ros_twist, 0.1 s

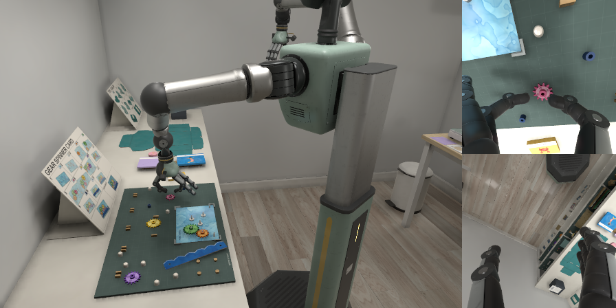R 558 -405 487, 0 0 -100, 0 100 0, 126, tips 0 -75 145, 23 74 147, 0 74 147, -23 74 147. L 453 392 42, -5 -4 -100, 75 66 -6, 27, tips 0 23 129, 23 -102 129, 0 -21 131, -23 -103 129. Base. Camera -521 987 744, 65 -63 -42, -69 -72 1

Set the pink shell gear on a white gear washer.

right_twist: {linear: {x: 0.000, y: 0.000, z: 0.000}, angular: {x: 0.00, y: 0.00, z: 0.00}}
right_gripper: {position: 0.126}
right_thumb: {thumb_x: 0.000, thumb_y: 0.000, thumb_z: 0.000}
right_index: {index_x: 0.000, index_y: 0.000, index_z: 0.000}
right_middle: {middle_x: 0.000, middle_y: 0.000, middle_z: 0.000}
right_ring: {ring_x: 0.000, ring_y: 0.000, ring_z: 0.000}
left_twist: {linear: {x: 0.034, y: -0.016, z: -0.026}, angular: {x: 0.00, y: 0.00, z: 0.00}}
left_gripper: {position: 0.027}
left_thumb: {thumb_x: 0.000, thumb_y: 0.000, thumb_z: 0.000}
left_index: {index_x: 0.000, index_y: 0.000, index_z: 0.000}
left_middle: {middle_x: 0.000, middle_y: 0.000, middle_z: 0.000}
left_ring: {ring_x: 0.000, ring_y: 0.000, ring_z: 0.000}
cmd_vel: {linear: {x: 0.000, y: 0.000}, angular: {z: 0.00}}
